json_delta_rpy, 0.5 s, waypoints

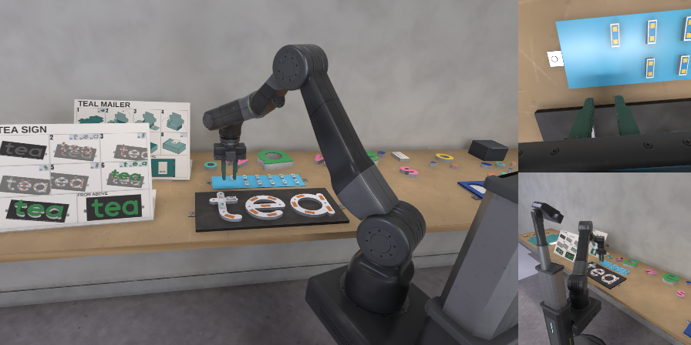R 638 165 59, -1 0 -100, -26 -97 1, 27. Base. Camera -324 547 586, 80 -42 -44, -43 -90 6

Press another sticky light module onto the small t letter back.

{"arm": {"position": {"x": 74.9, "y": -42.7, "z": -4.4}, "rotation": {"roll": 0.3, "pitch": -0.5, "yaw": -0.5}}, "base": {"forward": 0.0, "left": -0.1, "turn_left": 0.0}}
